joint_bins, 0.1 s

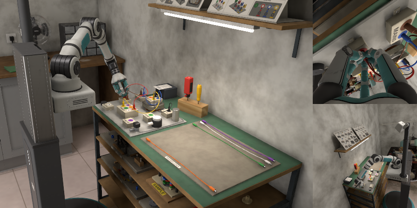R joints -46 59 77 -31 64 147, 537 328 63, 16 -51 -84, 11 -84 53, 6, tips 0 -10 140, 10 -3 146, 8 9 145, -7 8 145, -10 -3 146. Torso joints 749. Base. Camera -352 -1459 817, 50 78 -38, 85 -53 2

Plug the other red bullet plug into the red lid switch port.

128 127 129 128 128 128 53 128 128 128 128 128 128 128 128 128 128 128 128 128 128 128 128 128 128 128
